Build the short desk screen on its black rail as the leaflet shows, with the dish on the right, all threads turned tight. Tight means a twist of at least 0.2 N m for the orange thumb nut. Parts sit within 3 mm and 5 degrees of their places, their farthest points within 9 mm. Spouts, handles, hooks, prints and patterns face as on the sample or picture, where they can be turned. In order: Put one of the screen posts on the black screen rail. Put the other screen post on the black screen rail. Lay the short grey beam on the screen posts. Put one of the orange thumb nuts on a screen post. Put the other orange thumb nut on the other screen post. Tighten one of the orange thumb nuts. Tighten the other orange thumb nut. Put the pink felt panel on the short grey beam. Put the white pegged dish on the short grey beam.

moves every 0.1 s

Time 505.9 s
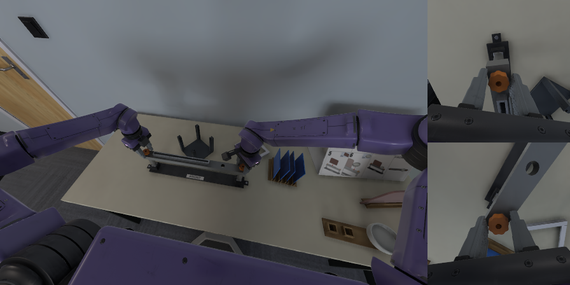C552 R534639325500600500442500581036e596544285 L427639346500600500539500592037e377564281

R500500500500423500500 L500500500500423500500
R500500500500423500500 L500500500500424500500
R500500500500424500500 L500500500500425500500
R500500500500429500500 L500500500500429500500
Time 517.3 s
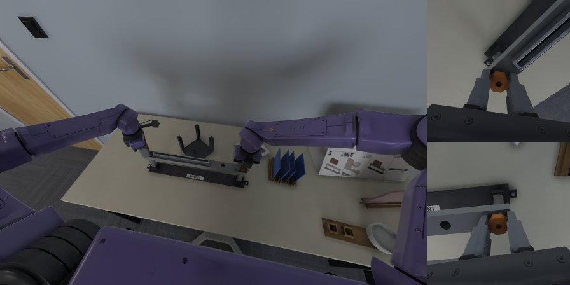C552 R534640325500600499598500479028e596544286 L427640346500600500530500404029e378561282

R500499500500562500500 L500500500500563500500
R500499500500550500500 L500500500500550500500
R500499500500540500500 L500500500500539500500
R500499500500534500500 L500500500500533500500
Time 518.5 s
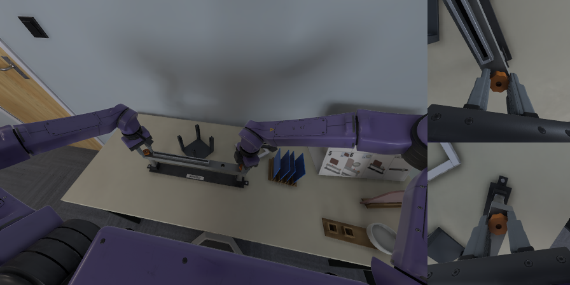C552 R534640325500600500530500405028e596544286 L427640346500600500432500427029e379558282

hold
R500500500500492500500
hold
R500499500500500500500 L500500500500500500500
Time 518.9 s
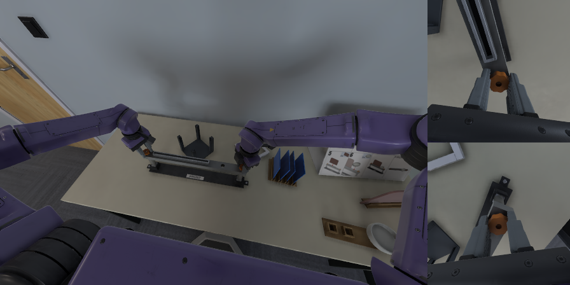C552 R534640325500600500539500408028e596544286 L426640346500600500439500421029e379559282

R500499500500505500500 L500500500500505500500
R500499500500511500500 L500500500500511500500
R500499500500516500500 L500500500500516500500
R500499500500517500500 L500500500500517500500
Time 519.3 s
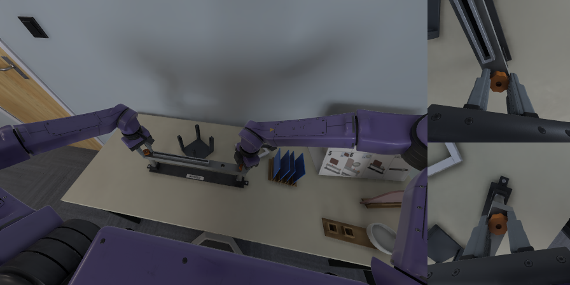C552 R534640325500600500530500405028e596544286 L426640346500600500432500427029e379558282

R500499500500513500500 L500500500500513500500
hold
hold
hold
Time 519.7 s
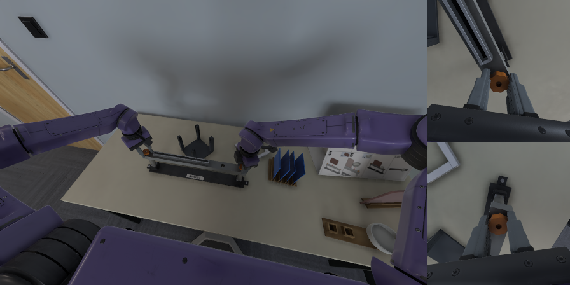C552 R534640325500600500523500403028e596544286 L426640346500600500427500432029e379558282

hold
R500499500500502500510 L500500500500502500510
hold
hold
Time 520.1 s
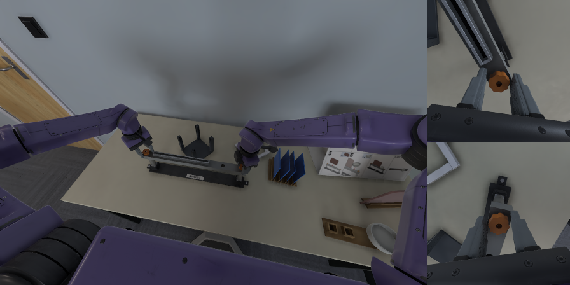C552 R534640325500600500521500402038e596544286 L427640346500600500426500433039e379558282

hold
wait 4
R500501499
hold
hold
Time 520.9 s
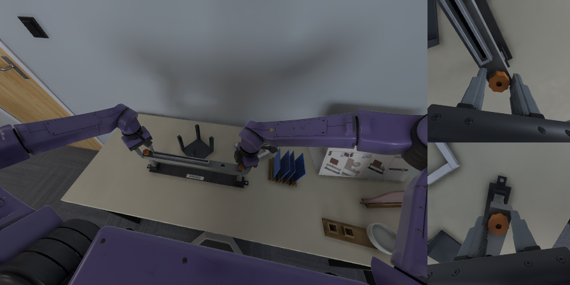C552 R534640325500600500521500402038e596544286 L427640346500600500425500434039e379558282

hold
R501489500 L500489500500499500500
R505479500 L499479500500498500500
R519472501500500499500 L497474503501493499500
R536473501500501498500 L494477505501488498500
